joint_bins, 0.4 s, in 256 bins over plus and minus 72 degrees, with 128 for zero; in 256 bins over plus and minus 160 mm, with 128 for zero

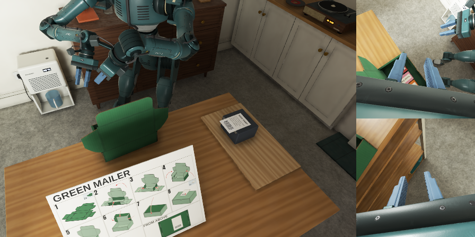R joints 54 37 -71 124 26 -91 73, 462 -107 950, 62 3 -79, 3 -100 0, 34. L joints 82 25 -46 58 96 -99 -53, 593 131 1158, 1 -64 -76, -100 -4 2, 36. Torso joints 436. Base. Camera 1135 598 1688, -64 -21 -74, -35 94 4

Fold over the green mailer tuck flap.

128 128 128 128 128 128 128 80 128 128 128 128 128 128 128 84 128 161 77 148
